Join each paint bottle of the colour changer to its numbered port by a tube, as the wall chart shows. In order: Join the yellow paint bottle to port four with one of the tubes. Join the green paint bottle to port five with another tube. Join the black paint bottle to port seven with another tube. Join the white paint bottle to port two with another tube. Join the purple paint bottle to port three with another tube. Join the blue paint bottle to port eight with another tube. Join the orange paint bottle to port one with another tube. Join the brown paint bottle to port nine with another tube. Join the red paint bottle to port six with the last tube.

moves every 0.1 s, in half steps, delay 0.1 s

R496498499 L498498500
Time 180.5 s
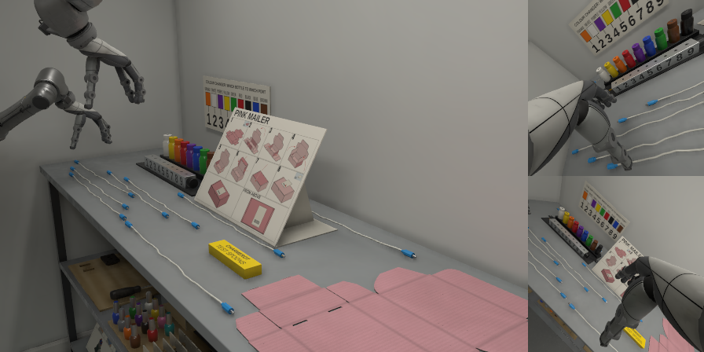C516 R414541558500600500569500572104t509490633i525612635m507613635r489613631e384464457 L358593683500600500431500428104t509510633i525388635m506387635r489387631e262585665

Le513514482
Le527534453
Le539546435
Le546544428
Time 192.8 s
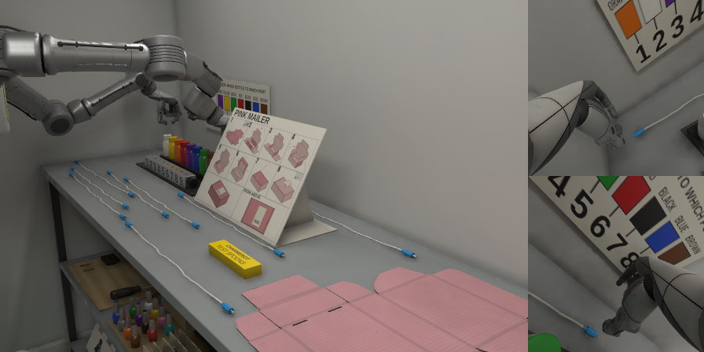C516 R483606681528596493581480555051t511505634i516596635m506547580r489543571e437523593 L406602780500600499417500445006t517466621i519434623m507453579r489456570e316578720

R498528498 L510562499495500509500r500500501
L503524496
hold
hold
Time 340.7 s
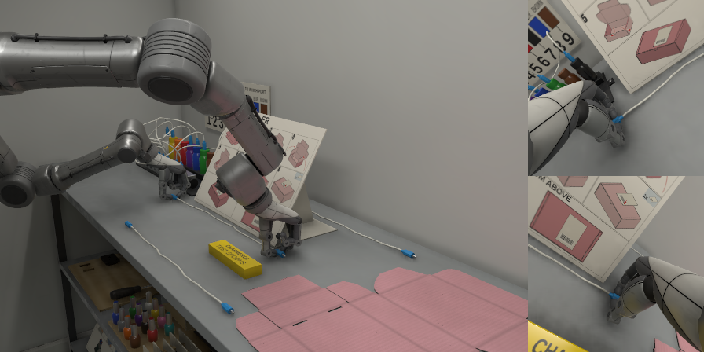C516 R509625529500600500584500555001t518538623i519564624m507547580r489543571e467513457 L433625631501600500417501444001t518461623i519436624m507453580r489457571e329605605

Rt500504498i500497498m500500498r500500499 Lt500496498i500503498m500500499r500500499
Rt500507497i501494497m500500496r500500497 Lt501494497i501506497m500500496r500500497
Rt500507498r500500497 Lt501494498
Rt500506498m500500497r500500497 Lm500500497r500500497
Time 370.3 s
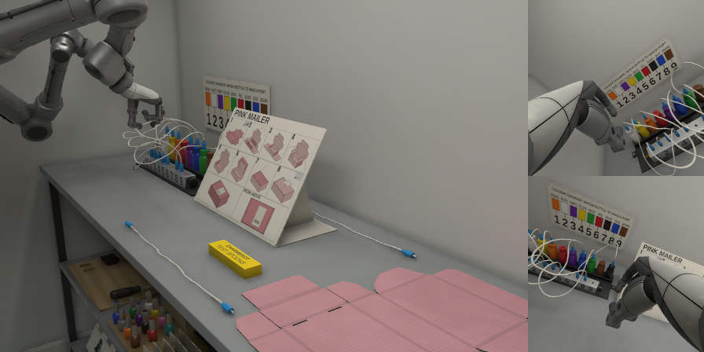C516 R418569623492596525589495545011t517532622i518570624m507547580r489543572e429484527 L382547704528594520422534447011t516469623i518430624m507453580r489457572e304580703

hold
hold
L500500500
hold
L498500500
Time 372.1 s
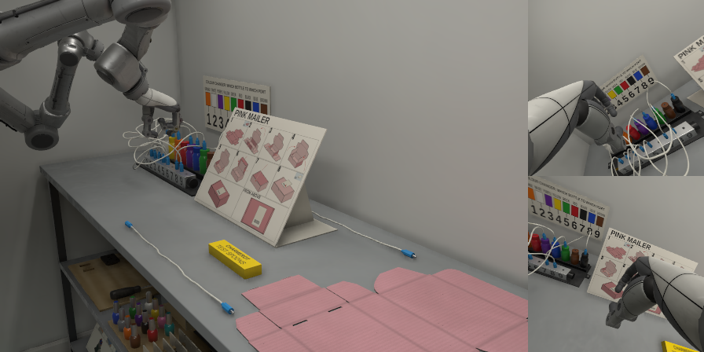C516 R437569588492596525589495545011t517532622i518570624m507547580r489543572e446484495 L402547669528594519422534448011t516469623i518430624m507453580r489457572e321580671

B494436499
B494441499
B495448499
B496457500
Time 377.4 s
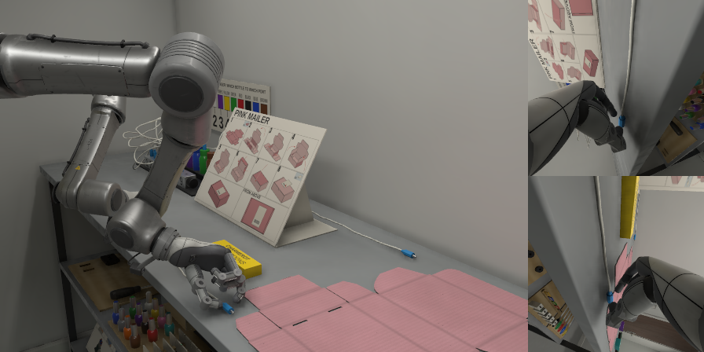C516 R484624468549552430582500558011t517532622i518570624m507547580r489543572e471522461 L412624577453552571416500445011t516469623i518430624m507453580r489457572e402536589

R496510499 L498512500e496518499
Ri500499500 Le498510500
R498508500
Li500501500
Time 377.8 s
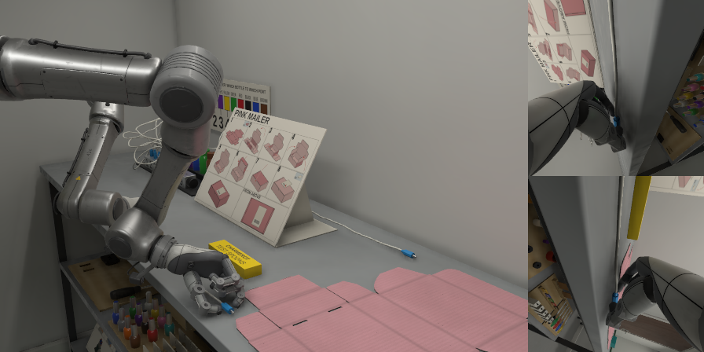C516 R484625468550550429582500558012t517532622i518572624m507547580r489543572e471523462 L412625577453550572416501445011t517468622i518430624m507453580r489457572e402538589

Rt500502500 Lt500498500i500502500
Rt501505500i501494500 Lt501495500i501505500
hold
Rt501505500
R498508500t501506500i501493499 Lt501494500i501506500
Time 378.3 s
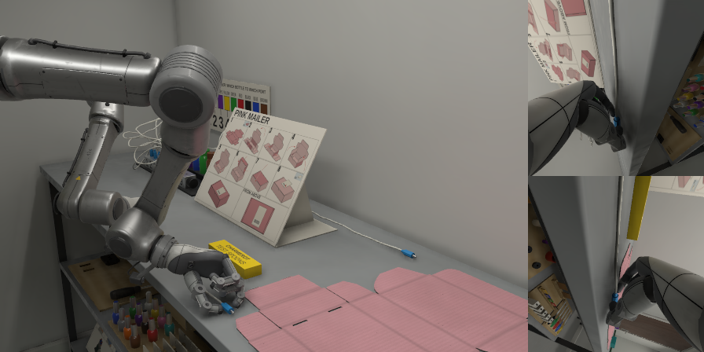C516 R484625469550550429582499558009t517534623i518571625m507547580r489543572e471523462 L412625577453550572416501445010t517467623i518430624m507453580r489457572e402538589

Ri501493499 L496510499
Ri501492499 Lt501493499i501507499
Lt501497499i501503499
Rt502514495i503485493m500500499r500500498 Lt502485494i503515493m500500499r500500498
Rt503525489i505475486m500500497r500500497 Lt503474488i505526485m500500497r500500497
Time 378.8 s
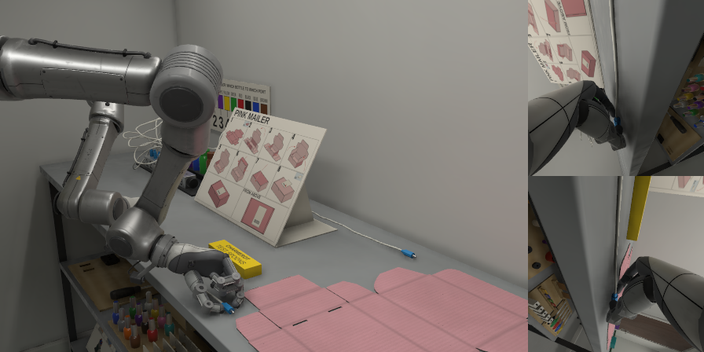C516 R484625469550550429582500558003t518538622i518567625m507547579r489543571e471523462 L412625577453550572416501445005t517464622i518432624m507453579r489457571e402538589

R496506497t503528486i506472482m500500496r500500497 L496508499t504468484i507532479m500500496r500500497
R498494500t502522491i504480489r500500497 L496496499t503473487i506527483r500500497
R498480500t502519492i504482490m500500497r500500497 L496482497t503474487m500500497r500500497e506474497
R498460500t502519492m500500497r500500497 L496462499t503474487m500500497r500500497e514448488
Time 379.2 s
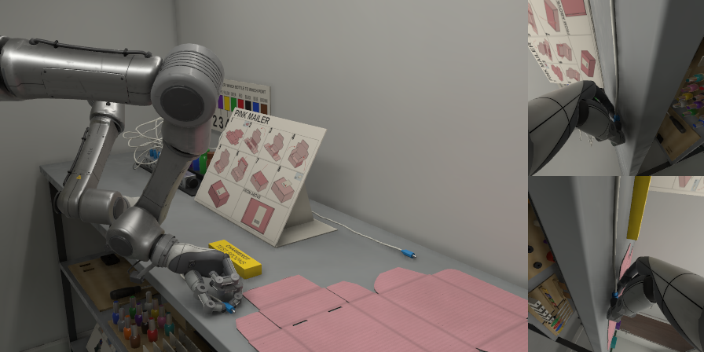C516 R484624468550551429582501558000t518540622i519563623m507547576r489543567e471522462 L412624577453551572416500445000t518459621i519436623m507453576r489457567e402537590

R494450499500500498500t501514495i503487494m500500497r500500497 L494452499t502478490i505522487m500500497r500500497e511446493
R492466499t501508497i502492497m500500497r500501497 L494466499t502482492i504519489m500500497r500499497e506466497
R496486501t500507497i501493497m500500497r500501497 L496486501500500500500t501483493i503517491m500500497r500499497e502490498
Rt500507498m500500497r500501497 Lt501488496i503512494m500500497r500499497
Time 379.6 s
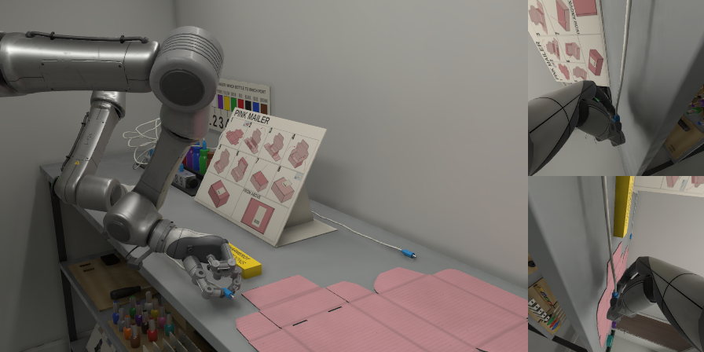C516 R483617468550551430582500558000t518540622i519564623m507547571r489544563e471516460 L412617577453551572416500445000t518460621i519436623m507453571r489456563e404528589

Rt501506498i501493497m500501497r500501498 Lt500492497i501509496m500500497r500499497
Rt500507498 Lt500492497m500499498r500499498
Rt500507497m500501499r500502499 Lt500493497i501508496r500498499
Rt501507497i501494497m500501499 Lt500493497m500498499
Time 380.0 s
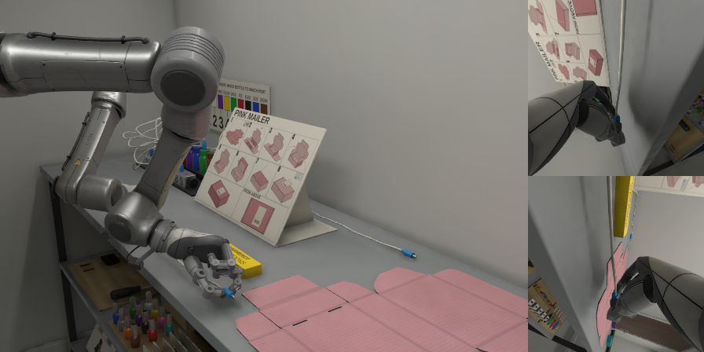C516 R484617468550551430582500558000t518540622i519564623m507548568r489546561e471516460 L412617577453551572416500445000t518460621i519436623m507452568r489454560e404528589

R496496501t501506498 L496500501t500493497
Lt500492497
Rt500507498i501492497 Lt501491497i502509496
Lt501490497
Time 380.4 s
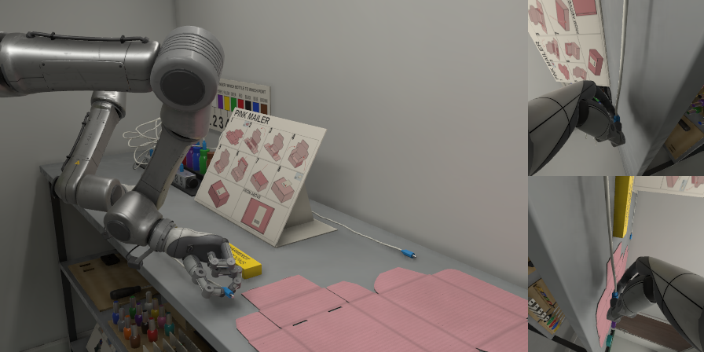C516 R484617469550550430582500558000t518540622i519564623m507549567r489547560e471515460 L412617577453551572416500445000t518460621i519437623m507451567r489453560e404528589

Lt501490497i502510496
R495476507508500503500 L499476506492502497500t500490497e503462505
R493436523521502509500 L502436514479504491500e506388517
R489412539531502508500t500507498i501493497 L503410523469506488500t501490496e493352537
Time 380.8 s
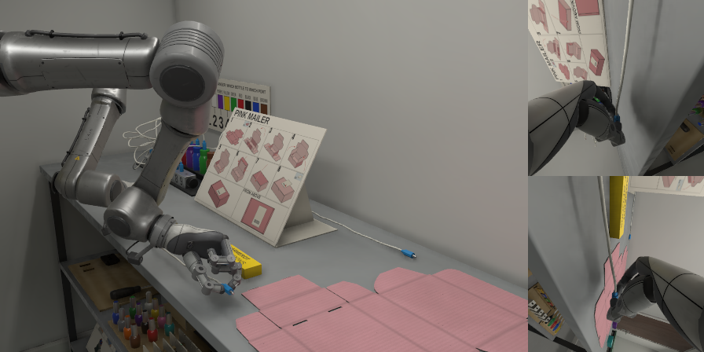C516 R483611471548557433582499557000t518540622i519564623m507549567r489547560e471509456 L413612578455557569415499447000t518460621i519436623m507451567r489453560e405517590

R483412552538502505500t500507498 L502410529467506487500t501488495i502512494
R479422562538500503500t501508497i502492496 L505418533469506488500t501487495i502513493
R481430566538500499500t501509497i502491496 L509424536471506488500t501486494i502515492
R483434566539498497500t501510496i502490495 L509428538471506490500t501484493i502516491
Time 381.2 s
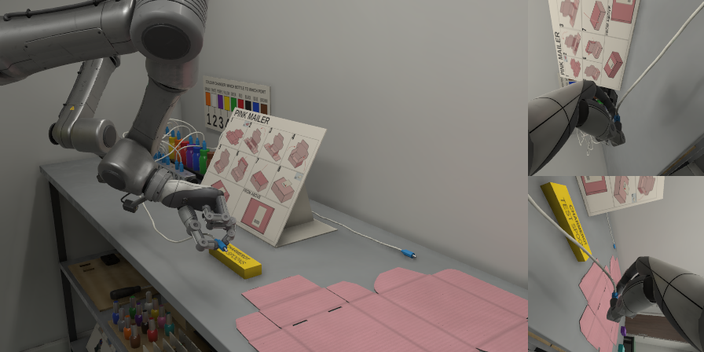C516 R480595484546574451582485555000t518540622i519564623m507549567r489547560e467495447 L414595584465575557412495452000t518460621i519437623m507451567r489453560e397494607

R481436566539498497500t501512495i502489494 L509432536471506490500t502482492i503518490
R478438574536498499500t501513495i502487493 L511436540471504490500t502482492e417458599
R474446581534498501500t501513495 L512442544473504488500t502482492
R475454591532498502500t501515494i502485492 L515450553475504488500t502482492
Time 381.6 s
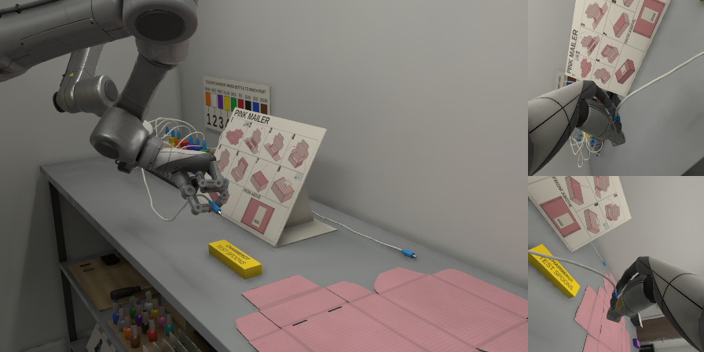C516 R476583500547584473582470550000t518540622i519563623m507549567r489547560e465489446 L418582591473587541410492457000t518460621i521437623m507451567r489453560e380484628

R474460597528500504500t501516494 L519458553477506491500t502482492
R476468598524500503500t501516494 L521466553479506493500t502482492
R474472599523498505500t501516494 L521472553479504491500t502482492
R474476599521498507500t501515494e508498572 L521474553479502491500t502482492
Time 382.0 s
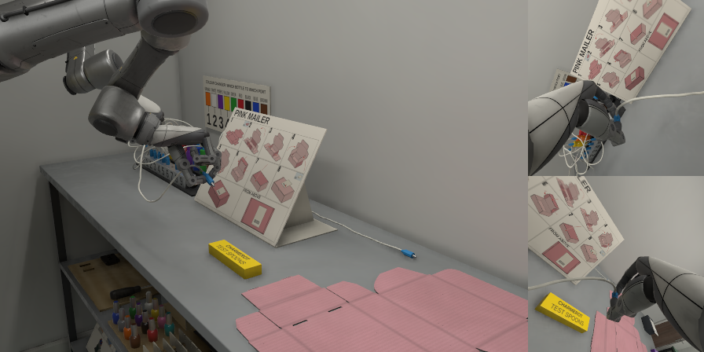C516 R471576522544589489583464544000t518540622i519563623m507549567r489547560e467488459 L423575602480594527408491462000t518460621i521437623m507451567r489453560e363480642

R472478599519498507500t501515494i503486493e506498576 L519476553481504491500t502482492
R472482601517498506500t501514494 L521480555483504492500t502482492
R474484601517498508500t501514495 L521484555483504492500e446504527
R476486602517498508500t501513495i502487494 L523484554483502492500t502484494i501516492e452504524
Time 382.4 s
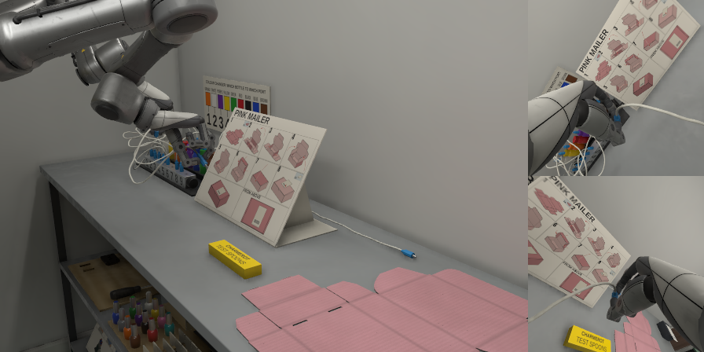C516 R465573544539592501584464540000t518540622i520563623m507549567r489547560e468489475 L428571613485598515407491466000t518460621i521437623m507451567r489453560e349481649

R474488599515498508500t501513495 L525486552485502492500t503482492i502518490
R474488599515498508500t501513495 L525488552485504494500t503482492
R474490601515496508500t501513495 L523488554485504494500t503482492i504517491
R474492601515496508500t501513495 L523490554485502492500t502483493i503516492
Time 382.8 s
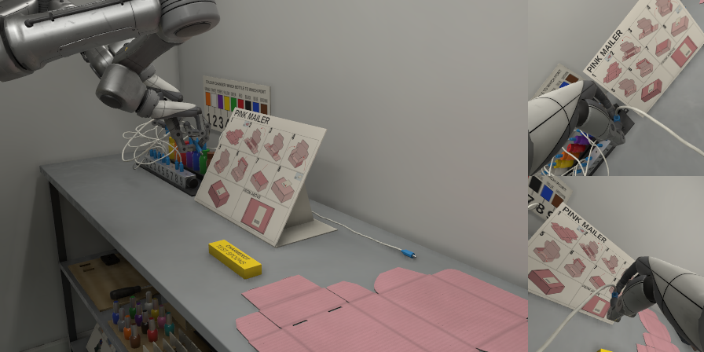C516 R460570566533594511586465537000t518540622i520563623m507549567r489547560e467491490 L434569624489599504405491469000t518460621i519437623m507451567r489453560e341482653

R474492601513498510500t501512495i502488494 L523492552487502492500
R476492600513498510500t501512495 L525492552487504494500
R476494600513496510500t501512495 L525494552487504494500e496504501
R476496600513496510500t501512495 L525494552487502494500
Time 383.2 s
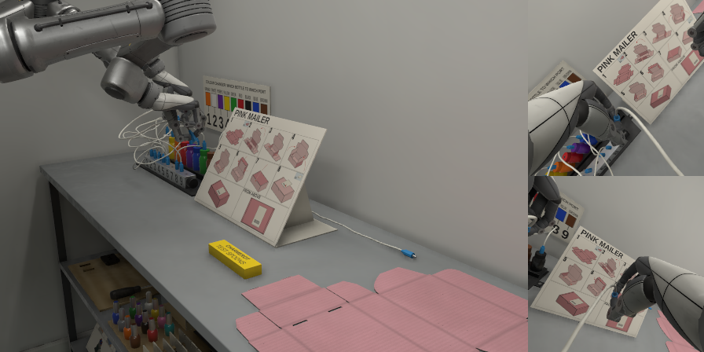C516 R455569589526595519588468536000t518540622i520563623m507549567r489547560e464495504 L439568636493600494404492472000t518460621i519437623m507451567r489453560e337483655

R476496598513498510500t501513495i501487493 L523494550487502494500t502485493i503515492
R476498596513498508500t501513495 L523494550487502492500t502485494
R477500594513496508500t501514495 L523496550489502492500t502485494i503514493
R477500594513496510500t502514494 L523498550489502494500i503515492
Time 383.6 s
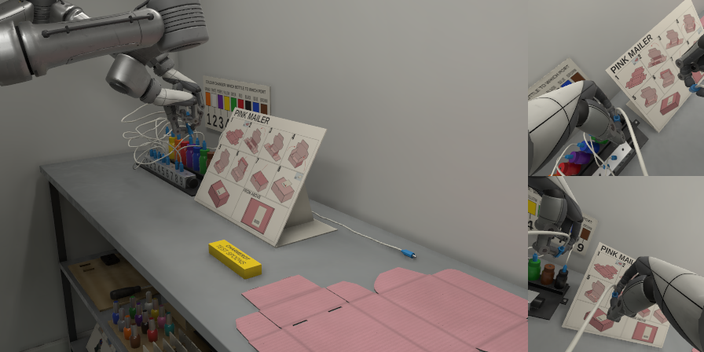C516 R450569608520594526589471534000t518540622i519563623m507549567r489547560e460498514 L444567645497599485404493474000t518460621i519437623m507451567r489453560e337484655

R479502592513498510500t501514494 L524500548489502494500
R481506590513498510500t501513495 L524502546487502494500e524528501
R479508590513498510500t501514495 L524504546487502494500
R480512586513498510500t501514494 L524506546489502494500
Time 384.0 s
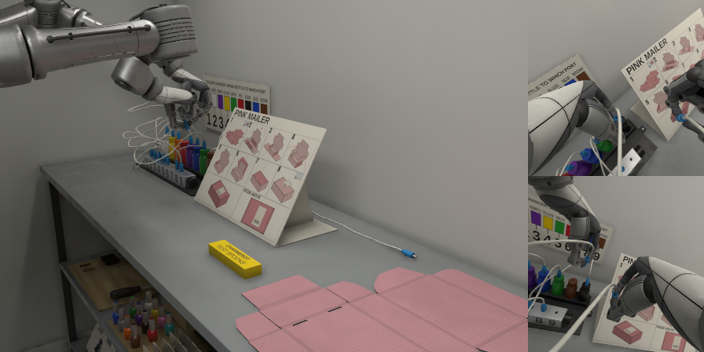C516 R444571631511593534591476534000t518540622i519563623m507549567r489547560e451505529 L451568657501596474403495477000t518460621i519437623m507451567r489453560e341490656

R480516584512498512500t501514494 L520510543489502494500
R483522580512498512500t501513495 L520512541487502494500
R485528577512498512500t501514495 L519516539487502494500
R487538567510498512500t501514494 L517524535489504494500i503514493
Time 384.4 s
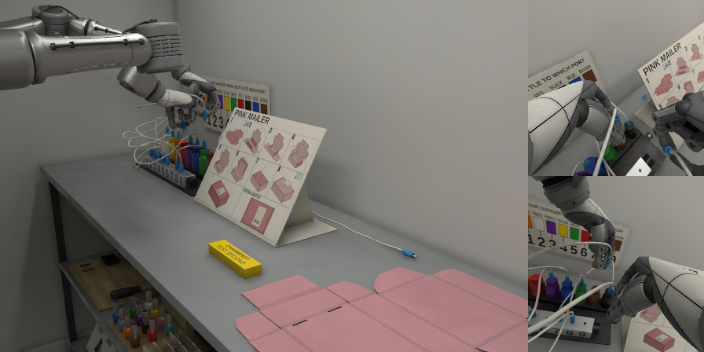C516 R440576650502591541593483533000t518540622i519563623m507549567r489547560e443513540 L455571666504593464402496479000t518460621i519437623m507451567r489453560e345502657

R488548557510500514500t501514494 L514532530489504494500
R492560539510500514500t501513495 L509542519489502494500t501485494i503516492
R498570518508500513500t501514495 L503548508491500495500t501485494
R502574502505500511500t501514494 L500550500492500497500t501485494e528550488
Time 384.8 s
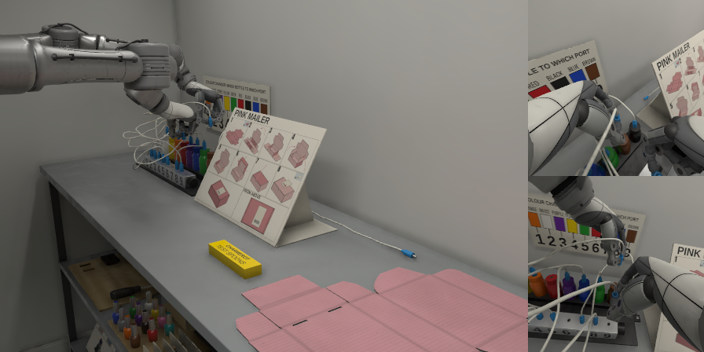C516 R437588660493589545594491532000t518540622i519563623m507549567r489547560e436524545 L458580671507590456402499482000t518459621i521437623m507451567r489453560e350515655

R503574494505500511500t501514494 L498550498492502497500t501487495i500513493e531546484
R503574494505500511500t501513495 L499552496492502497500t501490496i499511494e531552482
R503576494502500512500t501514495 L499552496492502497500t501491497i500510496
R503560494503500510500t501512495i502488494 L498538498494500497500t501493498i501508497
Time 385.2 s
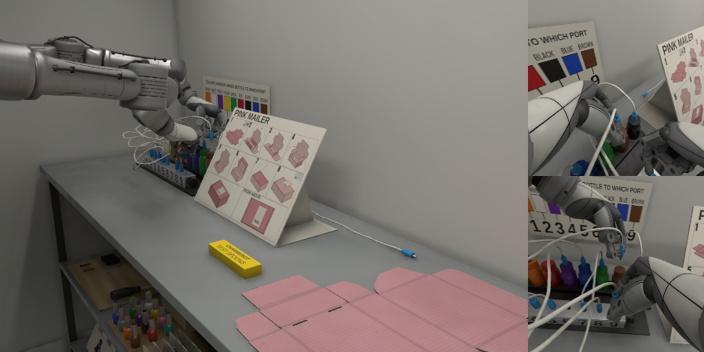C516 R438605660485587547595498532000t518540622i519563623m507549567r489547560e433535545 L458591671508587451401500483000t518460622i519437623m507451567r489453560e354524653

R501528494t501514494i503487493 L497518495t500493498
Rt501514495 Lt500494498i500507497
Rt501509497i502491496 L497494494
Rt500506498i500494498 Lt500494498
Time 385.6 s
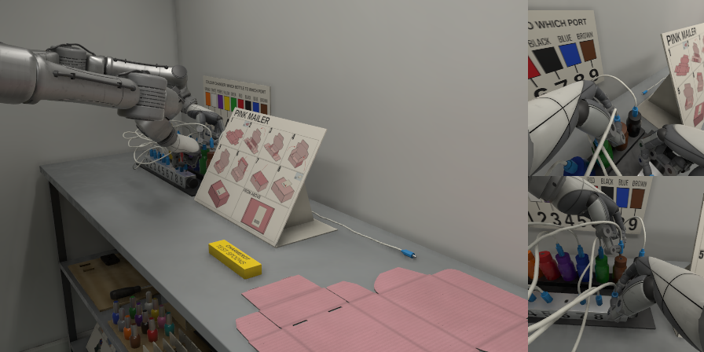C516 R438608660483586548595500532000t518540622i520563623m507549567r489547560e433538544 L458594672509586450401500483000t518460622i519436624m507451567r489453560e355526653

Rt500506498 Lt500494498i501506497
Rt500506498 Lt500495498
R503498494 L501496492t500495498
Ri501494497
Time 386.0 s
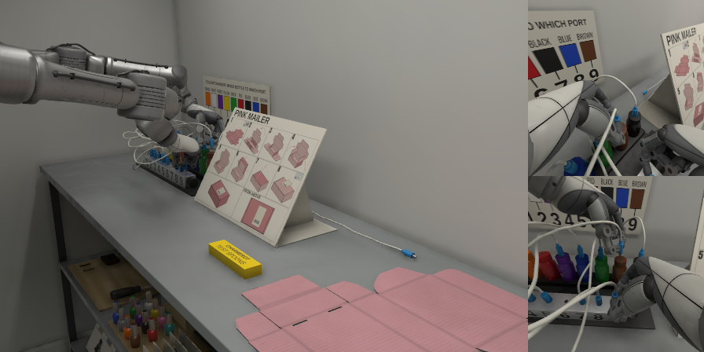C516 R438608660484586548595500532000t518540622i519564624m507549567r489547560e433538544 L458594671509586450401500483001t518461622i519437623m507451567r489453560e355526653

Rt501505498 L499494492t500494498i501507497
Rt500505498 Lt500493498
hold
hold
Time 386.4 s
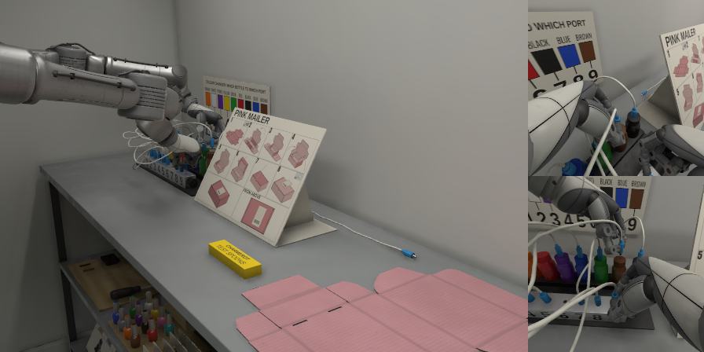C516 R438608659484586548595500532001t518539622i519563623m507549567r489547560e433538544 L458593671509586450401500483001t518461622i519437623m507451567r489453560e355526653

Rt501507498
R501496494t501507498i501494497 L497498494502502500500
R501496492504502503500t501507498 L497502492504502503500
R501500492t501507498 L497506492503500505500
R501504494 L499506494
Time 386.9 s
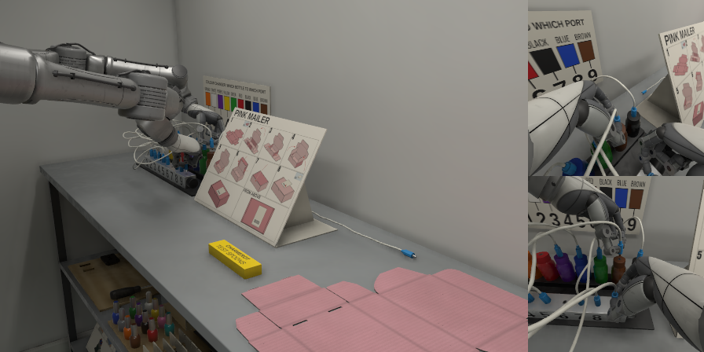C516 R439608659483585549595501531000t518540622i519564623m507549567r489547560e434538543 L458594671507587451401499484001t518461622i519437623m507451567r489453560e355526652

R499508496 L499508496
R498510498 L496510497
R499508496 L497508495
Rt501507498i501493497
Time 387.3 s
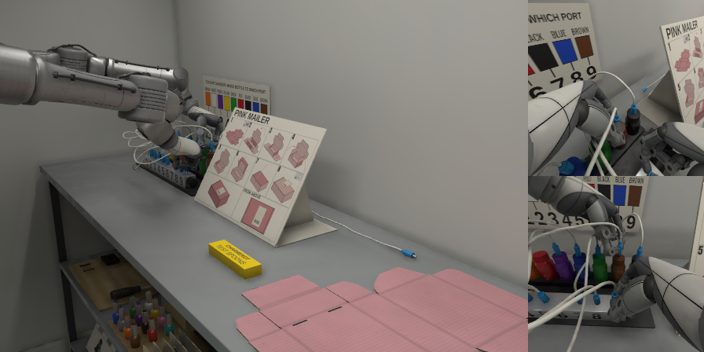C516 R439610659483585549595501531000t518540622i519564623m507549567r489547560e434539543 L458596671507587451401498483001t518461622i519437623m507451567r489453560e356527652

R501502496t501509497i501491496 Lt501491497i502509496
Rt501511496i502489495 Lt501489496i502511495
Rt501513495i502488494 Lt501487495i502513494
Rt502515494i503486493 Lt501485494i502514493
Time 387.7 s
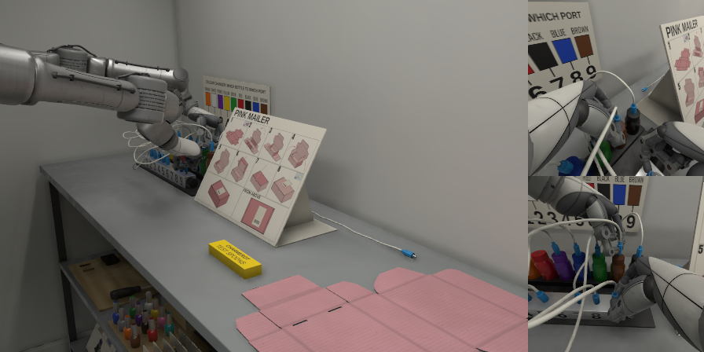C516 R439610659483585549595501531000t518540622i519563623m507549567r489547560e433539543 L458596670507587451401498483000t518461622i519437623m507451567r489453560e356527652

Rt502517493i503484492 Lt502483493i503516492
Rt502517493 Lt502483494
Rt502517493 Lt502483494
Rt502517493 Lt502484494i503515493
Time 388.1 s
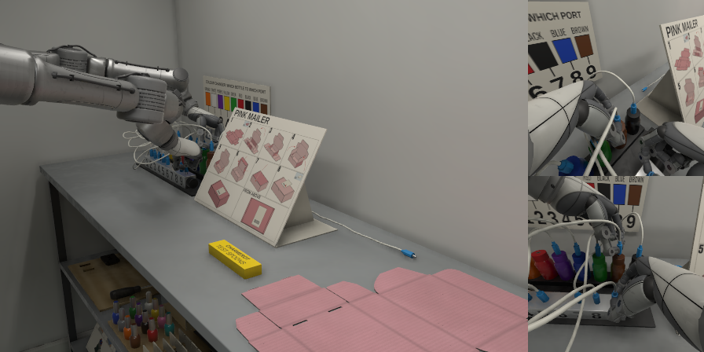C516 R439611659483585549595501531000t518540622i519563623m507549567r489547560e433539543 L458597671507587451401498483000t518460622i519438623m507451567r489453560e356528652

Rt502519492i503483491 Lt502483493i503516492
Rt503528486i505475484m500500501 Lt503474487i505524485m500501501r500500501
R501504496t504530484i506473482 L499504496t504469484i506527481
R501506496t504530484 Lt504469484
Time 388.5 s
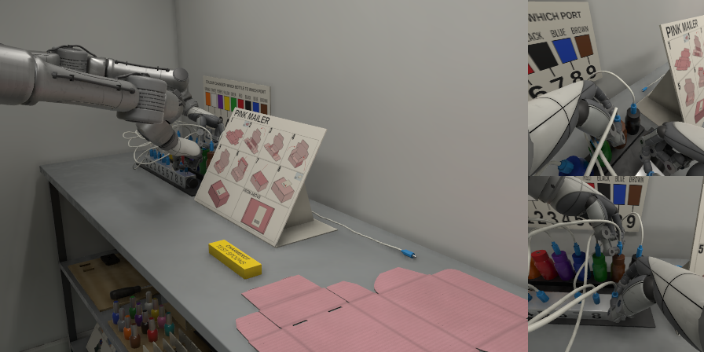C516 R439611659483585549595501531000t518540622i519563623m507549568r489547560e433539543 L458597671507587451401498483000t518460622i519438623m507451568r489453560e356528652

R500508498t504530484 L499508496t504469484i506528481
R500508498t504530484m500500499 L499510496t504469484r500500499
R500510498t504530484 L499510496t504469484
R500512498t504530484 L499512496t504470484
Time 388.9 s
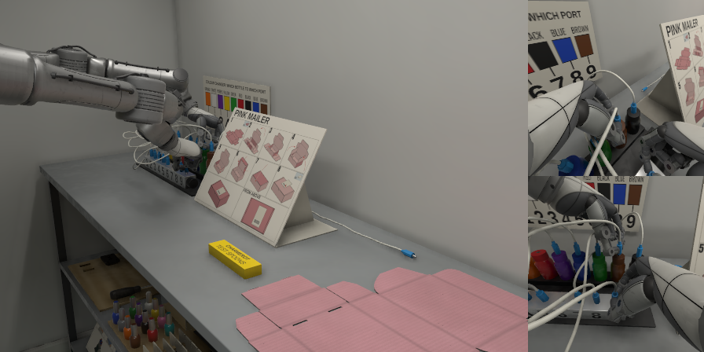C516 R439611659483585549595501532000t518540621i519562622m507549568r489547560e433540543 L458597671507587451401499483000t518460622i519438623m507452568r489453560e357528651

R500514498500500500500t504530484 L499514496t504470484
R500514498t504530484 L499514496t504469484
R500516498t504530484 L499516496t504469484m500499499
R500518498t504530485 L499518496t504470484
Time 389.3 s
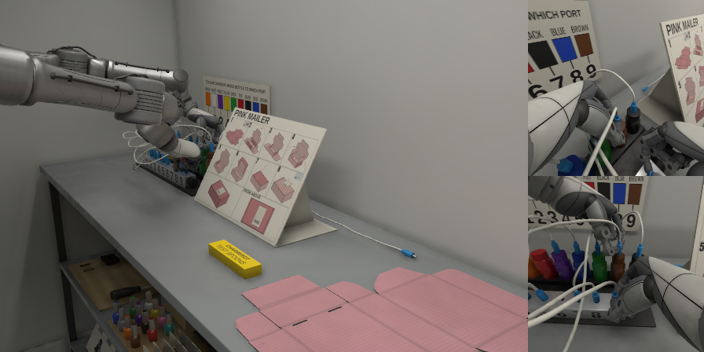C516 R439612659483585550595500532000t518540621i519562622m507549567r489547560e433540544 L458597671507587451401499483000t518460622i519438623m507452568r489453560e357529651

R500518498t504530485 L499520496t504470484
Rt504530485 Lt504470484
Rt504530485 Lt504470484
R500506498t504530485 L499506494t504470484
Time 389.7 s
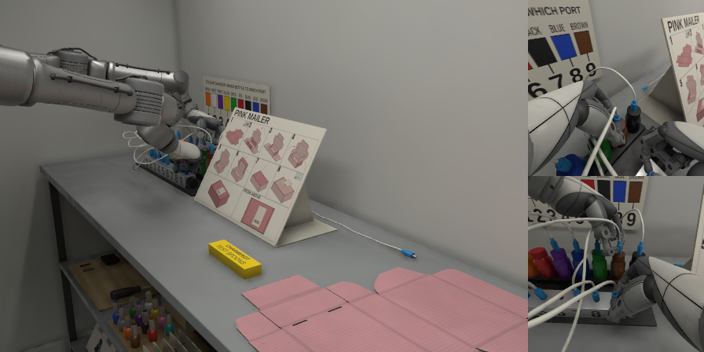C516 R439613659483585550595500532000t518540621i519562622m507549567r489547560e432541544 L458599671507587451401499483000t518460621i519438623m507451567r489453560e357530651

R500500498t504530485 L499500494t504470484
R500496498t504530484 L499496494t504470484
R498494498t504531484 L499494494t504470484
R499494496t504531484 Lt504470484
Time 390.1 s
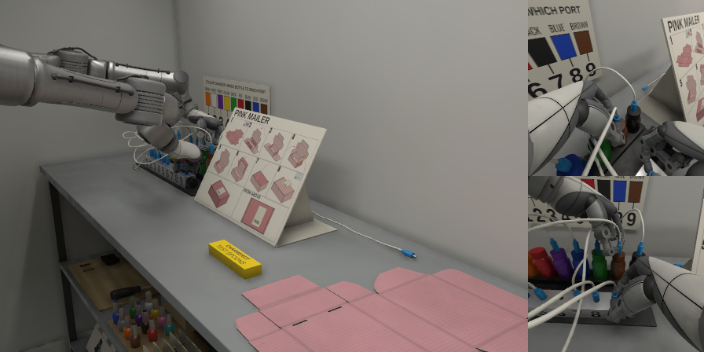C516 R439613659483585549595501532000t518539621i519562623m507549567r489547560e433540543 L458599671506587451401498483000t518460622i519438623m507451567r489453560e356529651

Rt504531484 L499494494t504469484
Rt504531484 Lt504469484
Rt504531484 Lt504469483
Rt503527487i505477485 Lt504469484
Rt501512496i502489495 Lt503475487i505523485m500501502r500501502
